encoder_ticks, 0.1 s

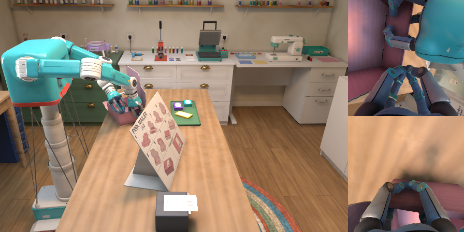R joints 89 34 -105 78 94 -51 -96, 518 -129 42, 19 7 -98, -91 38 -14, 14, tips 0 -8 123, 7 0 123, 0 20 122, -20 0 122. L joints 67 10 -75 88 -148 51 94, 429 -163 90, 46 -59 -66, 84 6 53, 2, tips 0 8 125, 5 0 123, 0 -7 123, -7 0 124. Torso joints 502. Base. Camera 565 -1668 773, 10 90 -43, 99 -10 1
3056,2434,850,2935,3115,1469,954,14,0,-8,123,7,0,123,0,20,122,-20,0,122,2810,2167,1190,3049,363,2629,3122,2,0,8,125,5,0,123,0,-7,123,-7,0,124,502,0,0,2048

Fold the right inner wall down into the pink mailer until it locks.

3056,2435,851,2934,3119,1467,950,0,0,-3,121,-1,0,118,2,15,121,-18,0,122,2805,2163,1185,3038,361,2625,3121,0,0,2,121,-1,0,120,0,-3,120,-1,0,120,502,0,0,2048
